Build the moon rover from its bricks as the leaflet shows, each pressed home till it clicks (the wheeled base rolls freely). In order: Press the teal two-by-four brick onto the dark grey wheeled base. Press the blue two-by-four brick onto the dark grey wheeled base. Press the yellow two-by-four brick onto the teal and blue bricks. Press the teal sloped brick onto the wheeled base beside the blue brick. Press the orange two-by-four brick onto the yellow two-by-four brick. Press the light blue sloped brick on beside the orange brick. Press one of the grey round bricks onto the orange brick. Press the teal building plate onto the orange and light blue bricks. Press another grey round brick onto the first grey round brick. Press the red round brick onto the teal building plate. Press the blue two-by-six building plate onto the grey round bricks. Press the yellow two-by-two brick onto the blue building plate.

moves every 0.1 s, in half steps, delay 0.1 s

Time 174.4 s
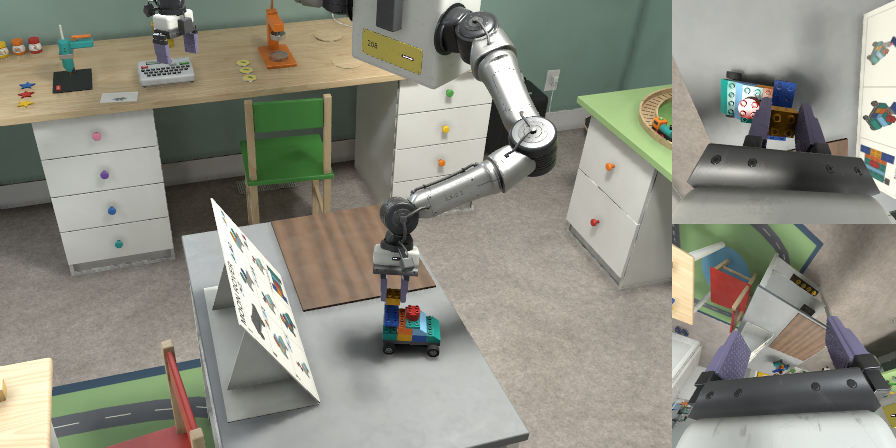C536 R400696694503599489551508585094e412670777 L533769545496591459400499506030e607700592

hold
hold
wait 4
L498504501
L500508503499502498500
L500512503
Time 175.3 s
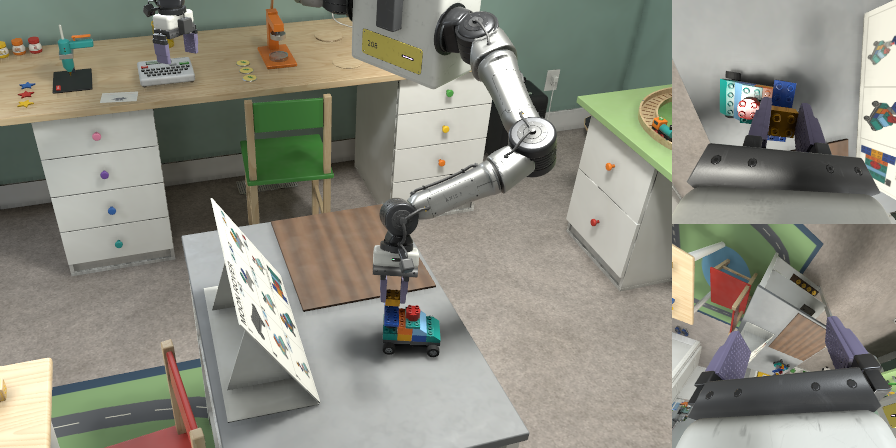C536 R400696694503599489551508585094e412670777 L533770545496591458400499507030e607701592

L501514502500500500500
L500514500
L500512500
L500510500
L500508500
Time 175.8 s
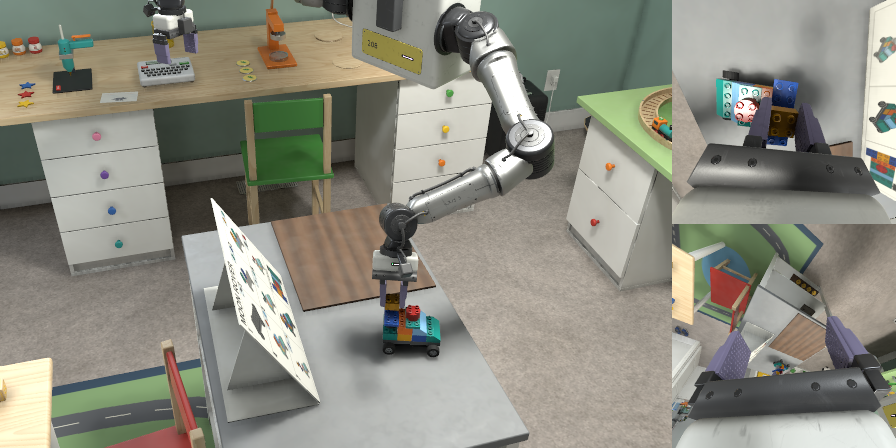C536 R400696694503599489551508585094e412670777 L533773545496591458400499507030e606702592

hold
L500502500
L500504500
hold
L500502500
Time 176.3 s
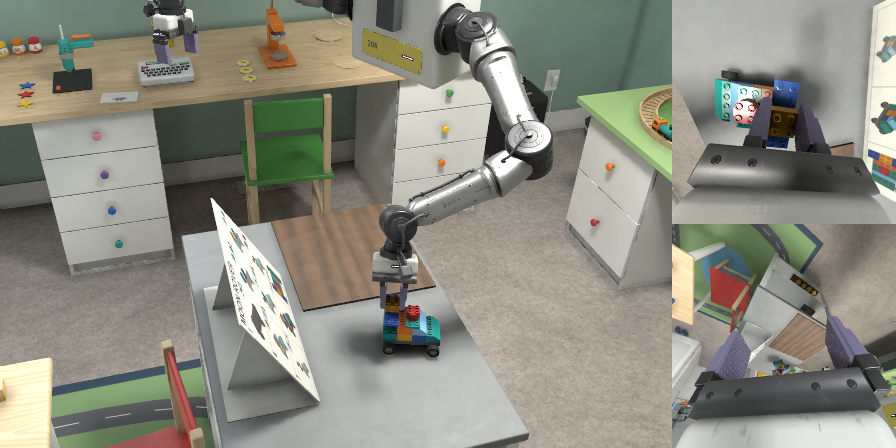C536 R400696694503599489551508585094e412670777 L533774545496591458400499507030e606703592

L500504500
L500504503
L501504504
L501504502
L500504500
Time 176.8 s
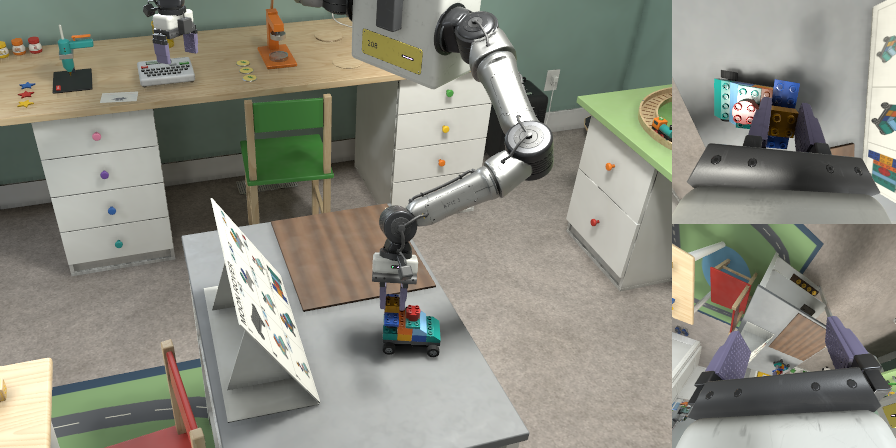C536 R400696694503599489551508585094e412670777 L533775545496591458400499507030e606703593

L500508500
L501512502
L503516503502500499500
L504520505
L504522507
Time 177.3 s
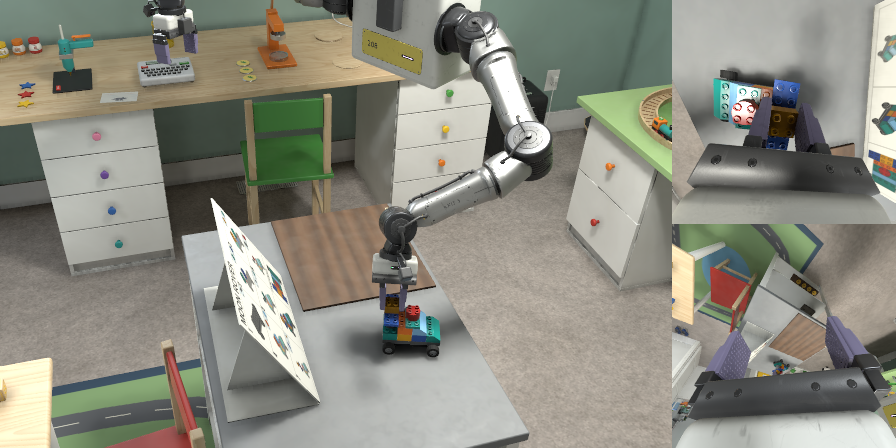C536 R400696693503599489551508585094e412670777 L533775545496591458400499507030e605703593

L505522509
L505524509503500497500
hold
hold
hold
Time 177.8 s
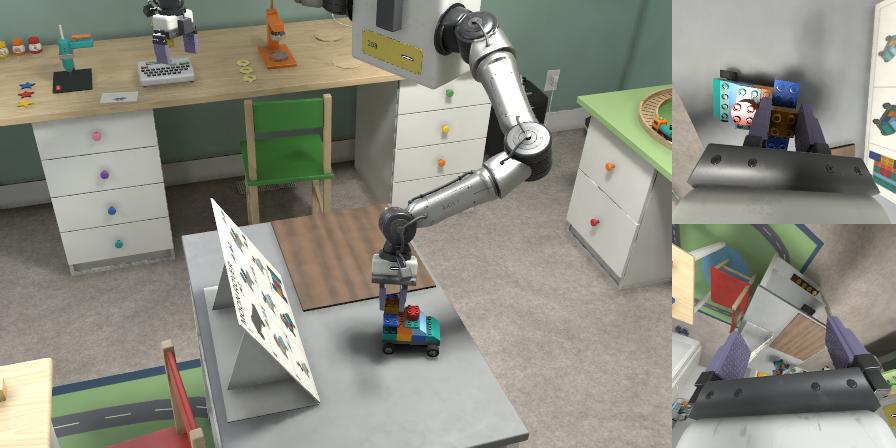C536 R400696693503599489551508585094e412670777 L533775545496591458400499507030e605703593

L504516505502500499500
L503508503
L501504502500500500500
L498500501500500500510
L500500500500500500508
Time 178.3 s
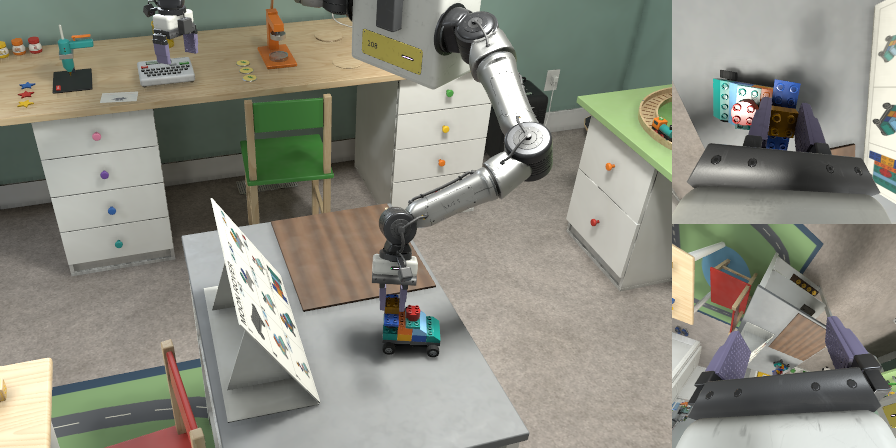C536 R400696694503599489551508585094e412670777 L533775545496591458400499507030e605704593

hold
L500500500
hold
hold
L500498500
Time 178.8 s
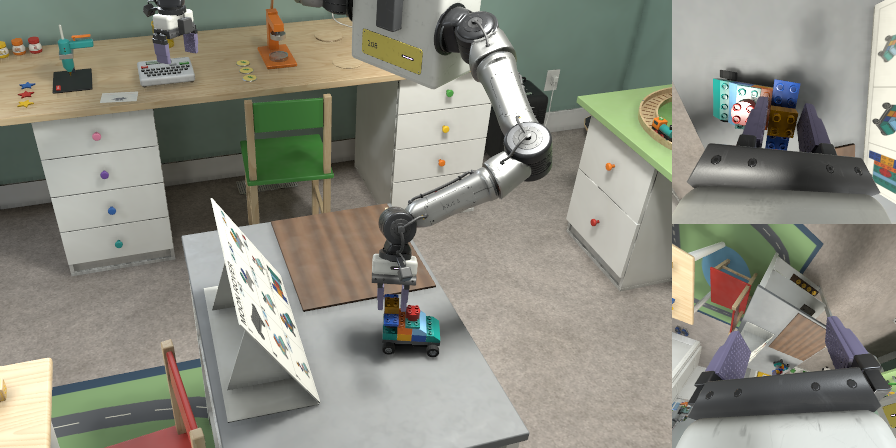C536 R400696694503599489551508585094e412670777 L533775545496591458400499507038e605703593

L500490500
L500478500
L500460500
L501444502500500500540e513470494
L508434512500500500540
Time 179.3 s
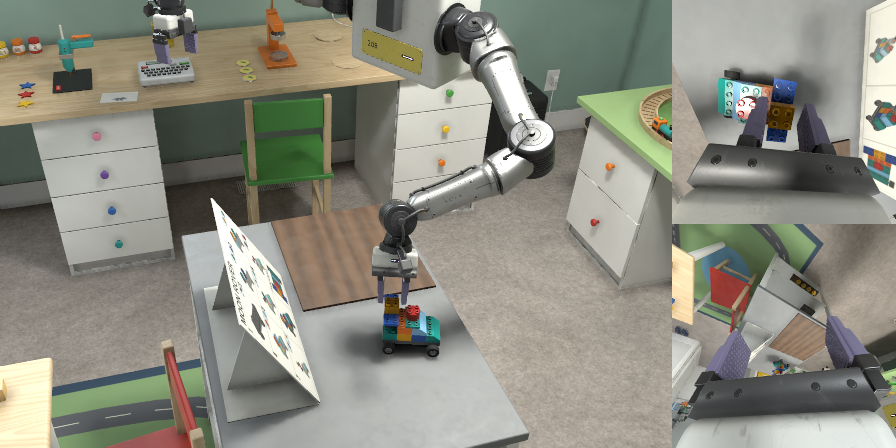C536 R400696694503599489551508585094e412670777 L533765546496591458400499507038e607700592

L513432528502500499540
L522438550502500499540
L527446566500500500540
L530458569500500500539
L526468562
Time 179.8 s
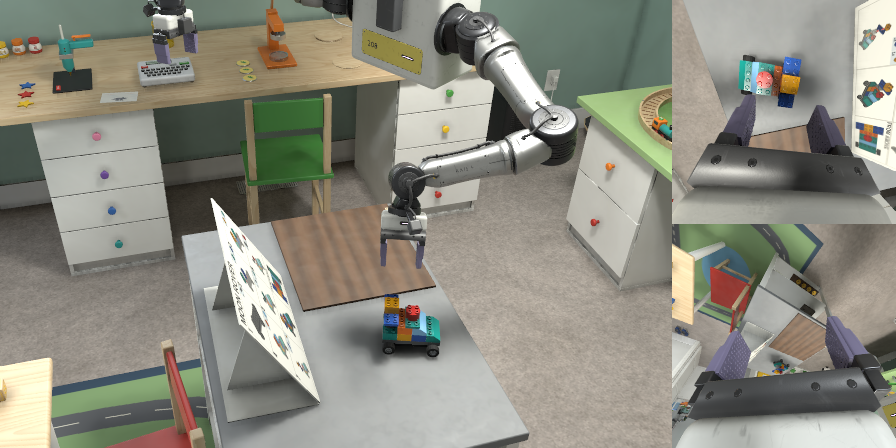C536 R400696694503599489551508585094e412670777 L539750561496591458400499507078e619692594

L519480544
L512488526
L506496513
hold
hold
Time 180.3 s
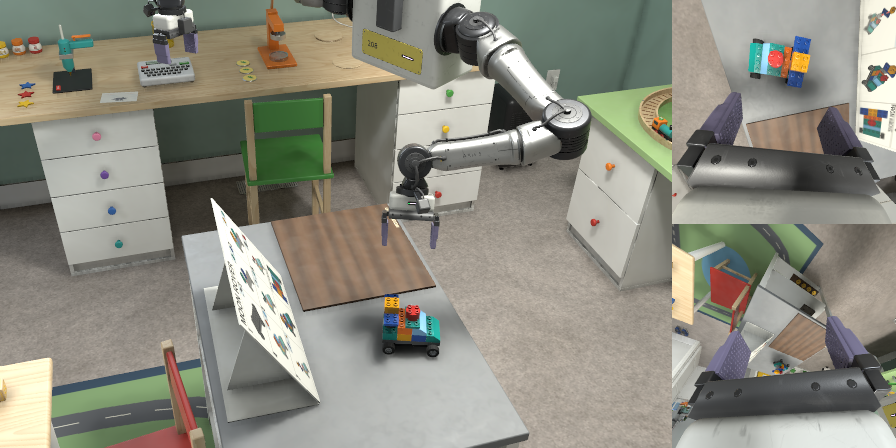C536 R400696694503599489551508585094e412670777 L542748566496591458400499507094e623691595

hold
hold
hold
hold
hold
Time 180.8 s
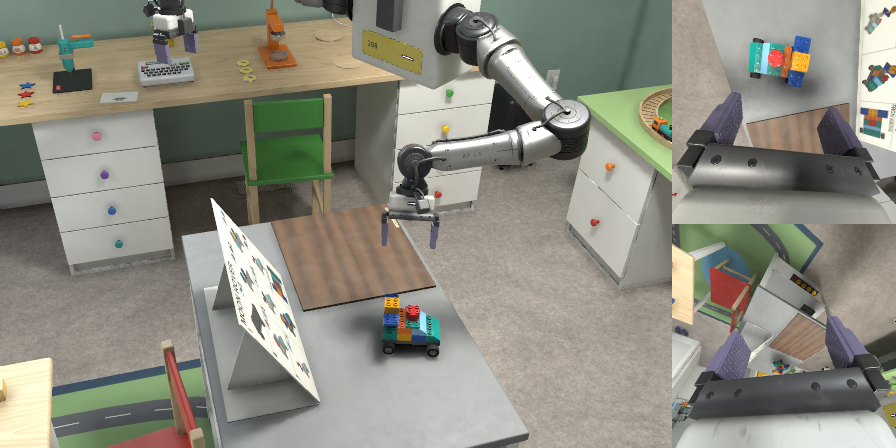C536 R400696694503599489551508585094e412670777 L542748566496591458400499507094e623691595

hold
hold
hold
hold
hold
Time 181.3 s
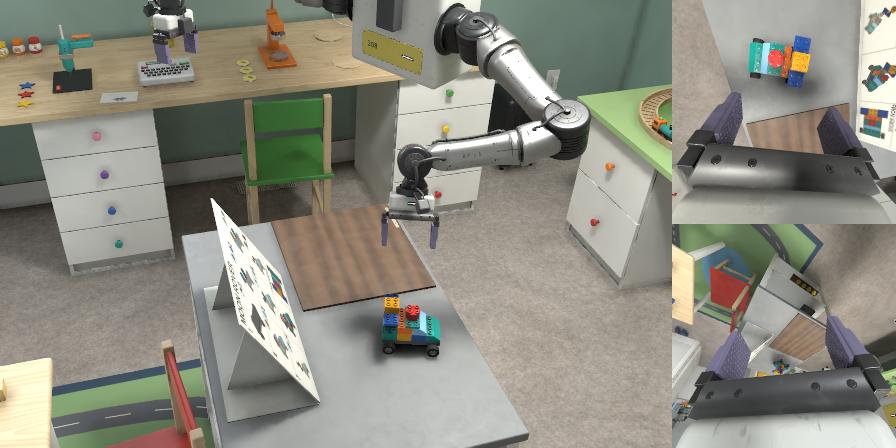C536 R400696694503599489551508585094e412670777 L542748566496591458400499507094e623691595

done
